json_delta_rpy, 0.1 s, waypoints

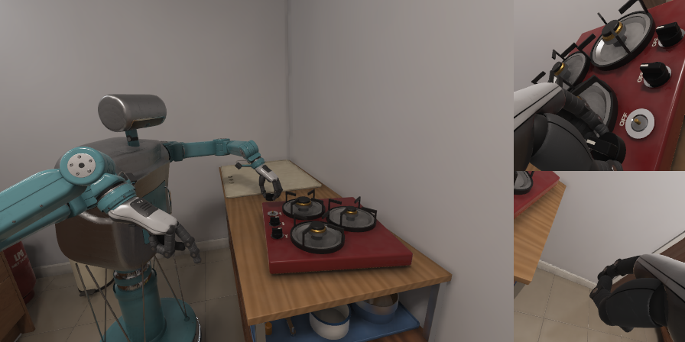R 403 -440 233, 0 0 -100, 99 -17 0, 0, tips 32 78 95, 29 110 121, 5 40 64. L 600 135 123, -1 1 -100, -89 46 1, 29, tips 15 -25 124, 21 -71 125, 4 -69 125. Base. Camera 626 -828 529, -7 95 -29, 100 6 -5

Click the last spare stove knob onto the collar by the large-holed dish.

{"right": {"position": {"x": 0.5, "y": 0.5, "z": 0.0}, "rotation": {"roll": -0.1, "pitch": 0.2, "yaw": 0.1}, "thumb": {"thumb_x": -0.1, "thumb_y": 0.0, "thumb_z": 0.0}, "index": {"index_x": -0.1, "index_y": -0.1, "index_z": 0.1}, "middle": {"middle_x": 0.0, "middle_y": 0.0, "middle_z": -0.1}}, "left": {"position": {"x": 13.2, "y": -50.6, "z": -4.9}, "rotation": {"roll": -0.5, "pitch": -0.5, "yaw": -4.1}, "grip": 0.16, "thumb": {"thumb_x": 3.0, "thumb_y": -30.7, "thumb_z": -11.0}, "index": {"index_x": -0.6, "index_y": 20.1, "index_z": -6.2}, "middle": {"middle_x": 0.8, "middle_y": 9.7, "middle_z": -3.4}}, "base": {"forward": -0.1, "left": -0.7, "turn_left": 0.0}}
